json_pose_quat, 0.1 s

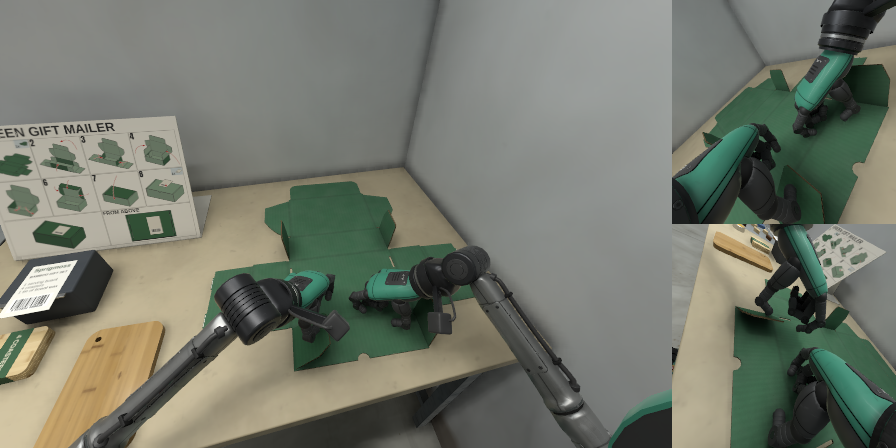R 360 -151 0, -8 5 -100, 57 82 0, 32, tips 15 14 108, 16 80 109, 6 44 74, -10 40 66, -22 39 60. L 368 -40 37, -3 -16 -99, -87 49 -5, 32, tips 16 -14 108, 16 -79 109, 6 -44 75, -10 -40 66, -21 -39 60. Base. Head -10 38. Camera 115 -15 504, 72 -14 -68, -17 -99 1
{"right": {"position": [0.360, -0.151, 0.000], "rotation": [0.046, -0.298, -0.953, -0.012], "gripper": 0.032, "thumb": [0.015, 0.014, 0.108], "index": [0.016, 0.080, 0.109], "middle": [0.006, 0.044, 0.074], "ring": [-0.010, 0.040, 0.066], "little": [-0.022, 0.039, 0.060]}, "left": {"position": [0.368, -0.040, 0.037], "rotation": [0.055, 0.501, -0.861, 0.061], "gripper": 0.032, "thumb": [0.016, -0.014, 0.108], "index": [0.016, -0.079, 0.109], "middle": [0.006, -0.044, 0.075], "ring": [-0.010, -0.040, 0.066], "little": [-0.021, -0.039, 0.060]}, "base": [0.000, 0.000, 0.000], "head": [-0.173, 0.669]}

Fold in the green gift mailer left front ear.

{"right": {"position": [0.359, -0.151, -0.012], "rotation": [0.052, -0.301, -0.952, -0.013], "gripper": 0.036, "thumb": [0.017, 0.013, 0.112], "index": [0.015, 0.084, 0.111]}, "left": {"position": [0.374, -0.014, 0.080], "rotation": [0.047, 0.476, -0.876, 0.060], "gripper": 0.033, "thumb": [0.016, -0.015, 0.108], "index": [0.016, -0.080, 0.110]}, "base": [0.000, 0.000, -0.001], "head": [-0.175, 0.669]}
